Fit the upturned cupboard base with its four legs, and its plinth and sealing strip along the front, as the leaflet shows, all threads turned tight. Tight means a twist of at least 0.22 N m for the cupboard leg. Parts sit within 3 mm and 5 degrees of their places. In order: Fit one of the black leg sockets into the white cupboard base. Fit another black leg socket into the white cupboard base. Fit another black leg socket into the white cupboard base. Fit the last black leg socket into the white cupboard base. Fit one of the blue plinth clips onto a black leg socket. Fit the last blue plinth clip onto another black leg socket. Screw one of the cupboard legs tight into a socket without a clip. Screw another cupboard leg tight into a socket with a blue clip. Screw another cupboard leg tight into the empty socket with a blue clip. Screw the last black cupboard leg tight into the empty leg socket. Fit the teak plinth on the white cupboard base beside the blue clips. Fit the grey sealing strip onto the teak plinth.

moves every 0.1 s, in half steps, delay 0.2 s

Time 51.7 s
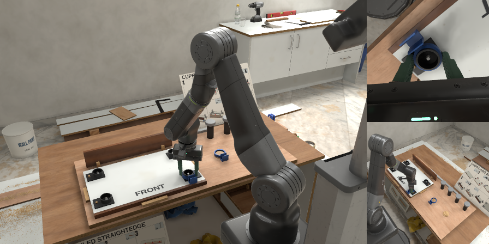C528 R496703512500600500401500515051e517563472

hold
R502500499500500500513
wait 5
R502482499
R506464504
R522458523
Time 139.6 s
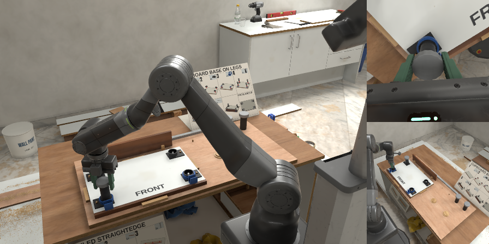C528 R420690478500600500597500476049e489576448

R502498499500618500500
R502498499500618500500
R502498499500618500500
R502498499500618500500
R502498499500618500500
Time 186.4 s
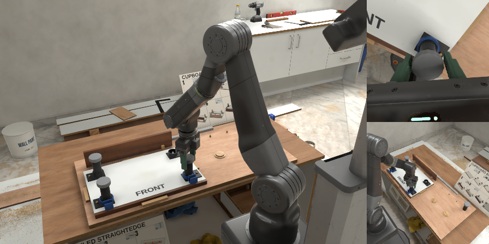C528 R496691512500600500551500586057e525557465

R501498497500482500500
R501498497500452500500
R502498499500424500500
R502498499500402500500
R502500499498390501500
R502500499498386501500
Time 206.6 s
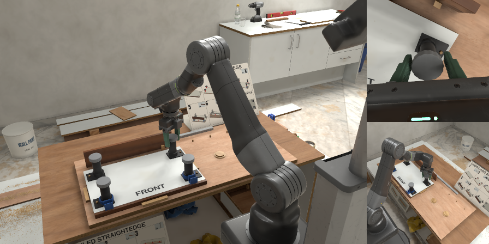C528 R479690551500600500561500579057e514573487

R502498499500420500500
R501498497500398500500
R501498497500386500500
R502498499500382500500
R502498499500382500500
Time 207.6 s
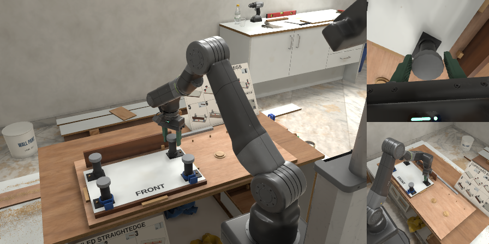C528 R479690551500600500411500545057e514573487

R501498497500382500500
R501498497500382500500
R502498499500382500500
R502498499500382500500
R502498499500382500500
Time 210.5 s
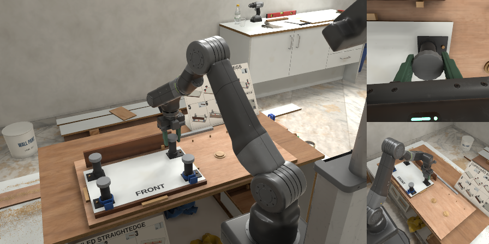C528 R479690551500600500590500543049e514573487

R502498499500618500500
R502498499500618500500
R502498499500618500500
R502498499500618500500
R502500499500618500500
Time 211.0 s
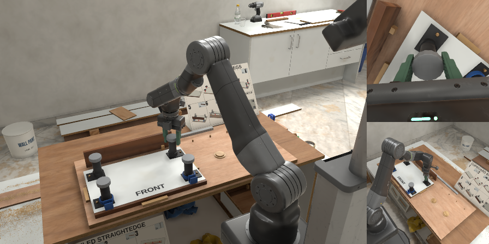C528 R479690551500600500585500447049e514573487

R502500499500620500500
R502500499500620500500
R502500499500618500500
R502500499500618500500
R502500499500618500500
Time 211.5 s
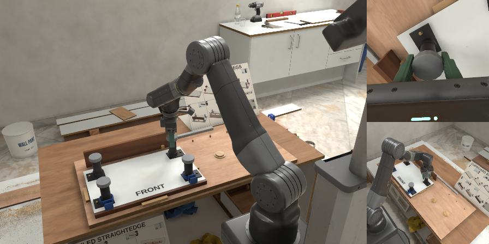C528 R479690551501600500491500400049e514573487

R502500499500620500500
R502500499500620500500
R502500499500618500500
R503500501500618500500
R503500501500620500500
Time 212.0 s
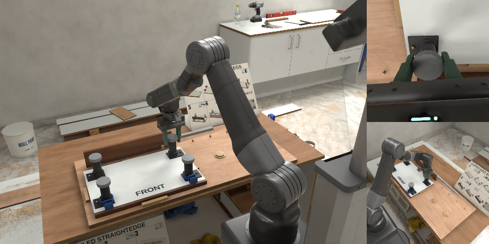C528 R479690550501600500407500464049e514573487

R503500501500620500500
R503500501500618500500
R503498501500612500500
R503498501500586500500
R503498501500558500500
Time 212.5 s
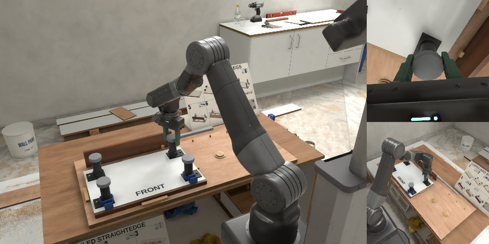C528 R479690550500600499426500567049e514573487

R503498501500542500500
R503498501500540500500
R503498501500540500500
R503498501500538500500
R503498501500538500500
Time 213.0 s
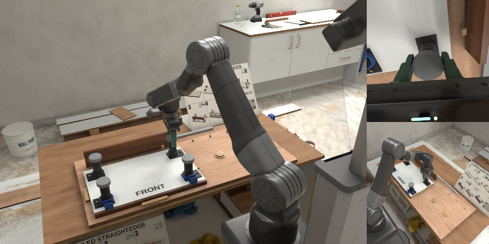C528 R479690550500600500475500597049e514573487

R503498501500540500500
R502498499500540500500
R502498499500538500500
R502498499500538500500
R503498501500542500500
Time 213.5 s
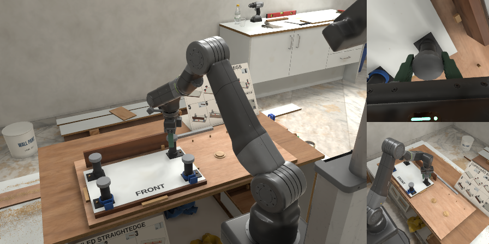C528 R479690551500600500512500599049e514573487

R503498501500556500500
R502498499500564500500
R502498499500544500500
hold
hold
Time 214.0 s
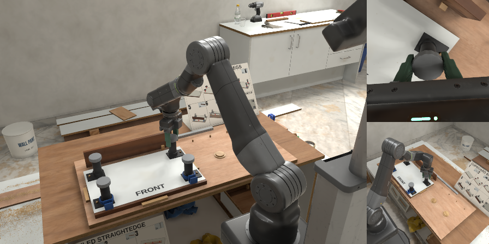C528 R479690551500600500555500583049e514573487

R502498499500500500500
R502498499500500500510
R502498499500500500508
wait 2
R504500499500494500500
R504500499500468500500
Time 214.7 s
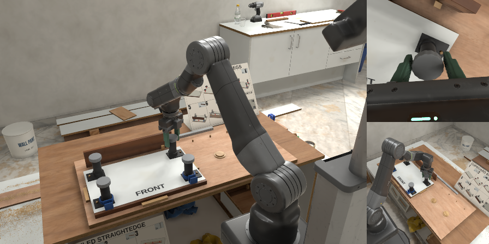C528 R479690551500600500561500579057e514573487

R502498499500436500500
R501498497500408500500
R501498497500390500500
R502498499500382500500
R502498499501382502500
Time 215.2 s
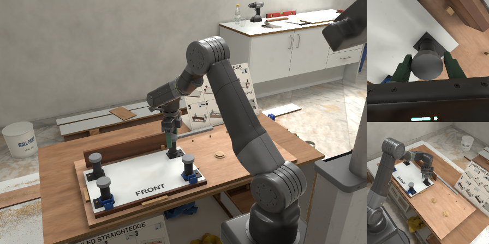C528 R479690551500600500522500597057e514573487

R502500499501382502500
R502498499500382500500
R501498497500382500500
R501498497500382500500
R502498499500382500500
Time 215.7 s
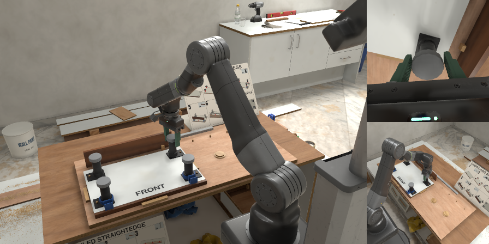C528 R479690551500600500423500564057e514573487

R502500499500380500500
R502500499500380500500
R502498499500382500500
R502498499500382500500
R501498497500382500500
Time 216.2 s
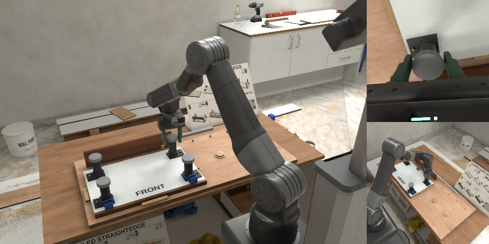C528 R479690551500600500408500460057e514573487

R501498497500382500500
R502498499501382502500
R502498499501382502500
R502498499500382500500
R502498499502382499500
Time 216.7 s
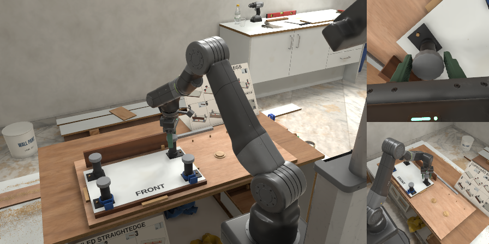C528 R479690551500600500495500400057e514573487

R502500499500382500500
R501498497500380500500
R502498499500380500500
R502498499501382502500
R502498499501386502500
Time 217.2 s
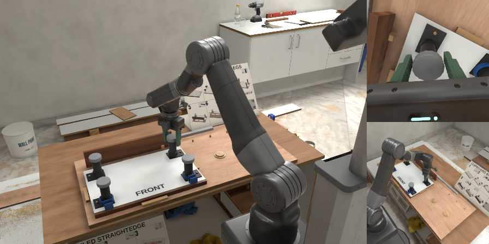C528 R479690551500600500587500450057e514573487

R501498497500398500500
R501498497500418500485
R502500499500452500500
hold
hold
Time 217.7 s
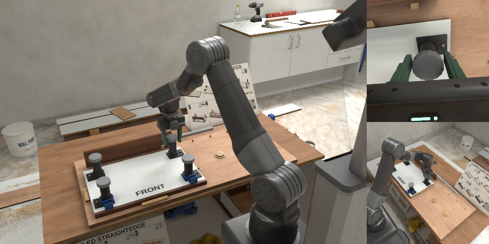C528 R479690551500600500590500544057e514573487

hold
hold
hold
hold
R502498499500532500504
R502498499500568500500
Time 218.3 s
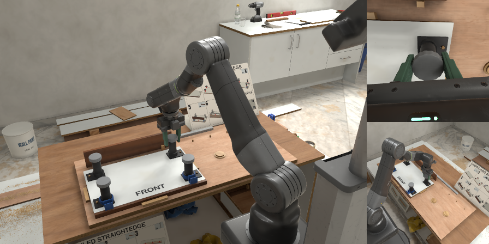C528 R479690551500600500586500550049e514573487

R502498499500594500500
R502498499500610500500
R502498499500616500500
R502498499500618500500
R502498499500618500500
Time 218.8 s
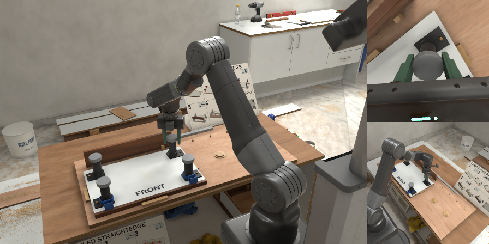C528 R479690551500600500597500477049e514573487

R502498499500618500500
R502498499500618500500
R502498499500620500500
R502498499500620500500
R500498500500618500500
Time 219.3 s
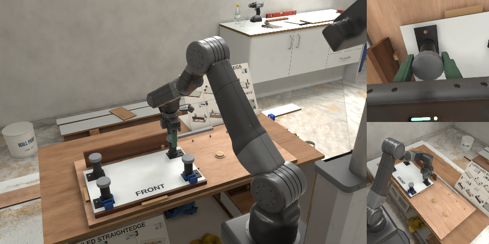C528 R479690551500600500524500403049e514573487

R500498500500618500500
R500498500500618500500
R502498499500618500500
R502498499500618500500
R502498499500618500500
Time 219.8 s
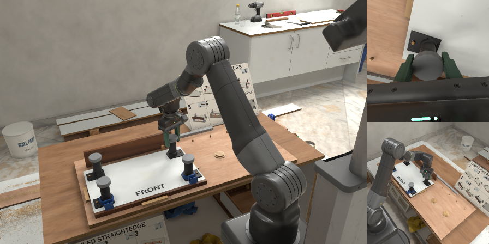C528 R479690550500600500424500435049e514573487

R503498501500618500500
R503498501500620500500
R503498501500620500500
R503498501500618500500
R503498501500618500500
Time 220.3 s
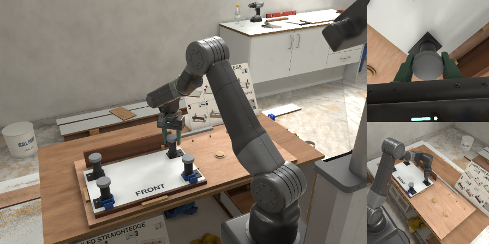C528 R479690550500600500408500539049e514573487

R503498501500618500500
R504498500500618500500
R504498500500620500500
R504498499500616500500
R504498499500602500500
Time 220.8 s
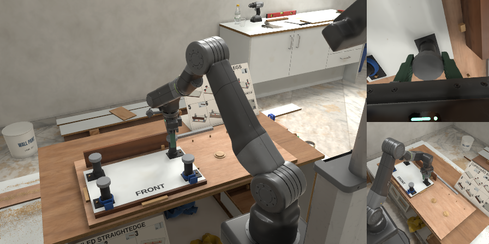C528 R479690551500600500493500600049e514573487

R504498499500582500500
R504498499500548500500
hold
hold
R504498499500500500500
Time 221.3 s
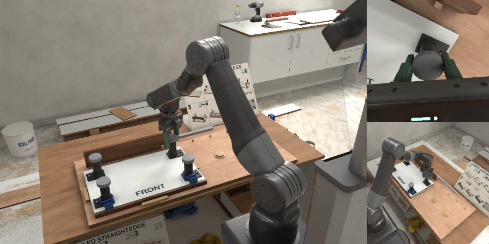C528 R479690551500600500561500580049e514573487

hold
R504498499500500500510
R504498499500500500508
hold
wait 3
R502498499500494500500
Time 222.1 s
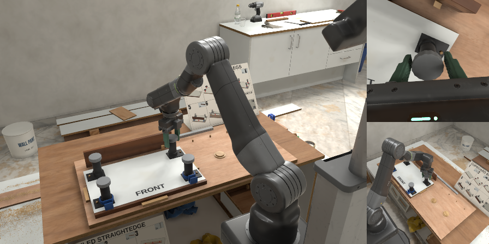C528 R479690551500600500561500579057e514573487

R502498499500466500500
R501498497500434500500
R501500497500408500500
R501500497501390502500
R502498499501382502500
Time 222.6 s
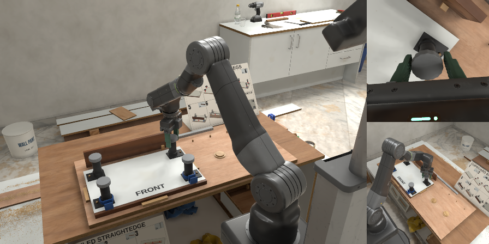C528 R479690551500600500540500592057e514573487

R502498499500382500500
R502498499500382500500
R502498499500382500500
R502498499500382500500
R501498497500382500500
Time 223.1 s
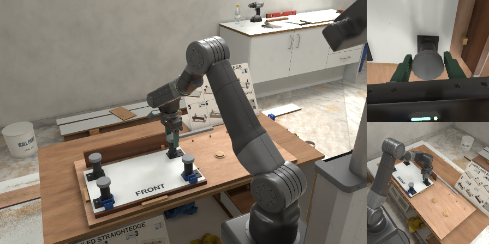C528 R479690551500600500439500579057e514573487

R501498497500382500500
R502498499500380500500
R502500499500380500500
R502500499500382500500
R502498499500382500500
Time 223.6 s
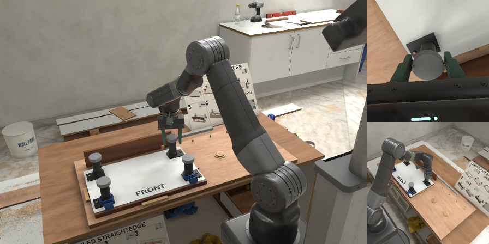C528 R479690551500600500402500481057e514573487

R502498499500382500500
R502498499500382500500
R501498497500382500500
R501498497501382502500
R502498499501382502500
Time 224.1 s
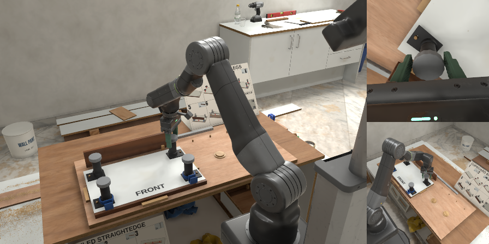C528 R479690551501600500473500404057e514574487

R502498499500382500500
R502498499500380500500
R502498499500380500500
R502498499501382502500
R501498497501382502500
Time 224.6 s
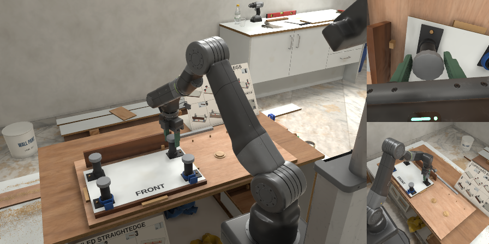C528 R479690551500600500574500433057e514573487

R502498499500384500500
R502500499502398499500
R502500499500418500485
R501498497500452500500
hold
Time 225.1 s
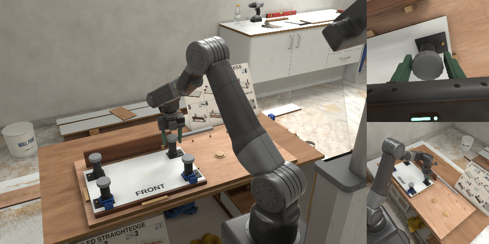C528 R479690551500600500595500532057e514573487

hold
hold
hold
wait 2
R502498499501532502500
R502498499501568502500
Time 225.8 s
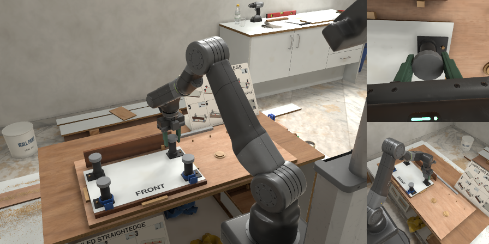C528 R479690551500600500586500551049e514573487

R502498499500594500500
R502498499500610500500
R502498499500618500500
R502498499500618500500
R502498499500618500500
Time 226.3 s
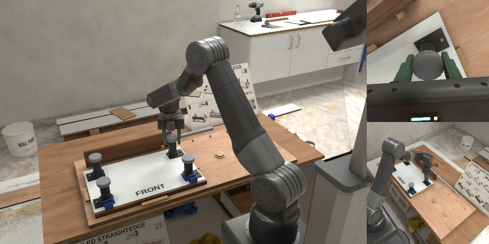C528 R479690551500600500599500489049e514573487

R502498499500618500500
R502498499500618500500
R502498499500620500500
R502498499500620500500
R502498499500618500500
